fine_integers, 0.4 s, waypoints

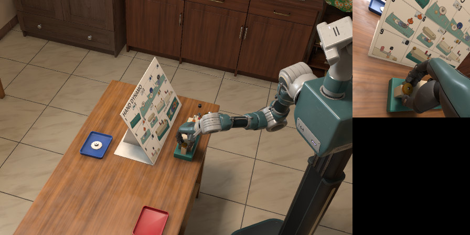R 384 -358 90, 2 -1 -100, 45 -89 2, 26, tips 15 26 124, 24 67 126, 6 67 126, -10 41 66, -21 39 59. Base. Camera 969 752 1481, -31 -64 -70, -92 38 6
38408,-35815,8957,30438,7201,227,2608,1515,2608,12441,2407,6736,12551,585,6694,12550,-956,4059,6578,-2143,3906,5925,0,0,0

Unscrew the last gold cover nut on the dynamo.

38461,-35626,8845,31198,1807,61,2604,1468,2664,12428,2393,6676,12542,583,6629,12554,-958,4063,6546,-2095,3914,5844,4,1,3
